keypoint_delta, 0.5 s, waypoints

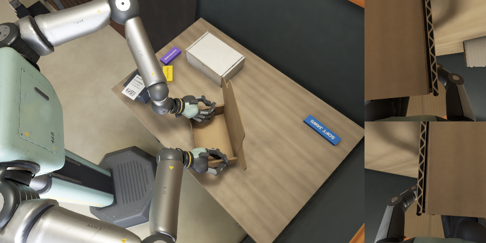R 57 895 212, 82 57 6, -14 11 98, 7, tips 0 -8 144, 23 20 148, 0 18 147, -23 -7 141. L 23 896 449, 80 57 19, -13 -14 98, 7, tips 0 9 145, 23 -27 145, 0 -16 149, -23 9 140. Base. Camera 967, -10 91 40, 99 11 0

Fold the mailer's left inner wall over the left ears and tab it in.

R503475490490517504481514537t500485500i500508499m500508499r500517504 L501474507491519496491516461t500515499i500490501m500493499r500483504 B500500500
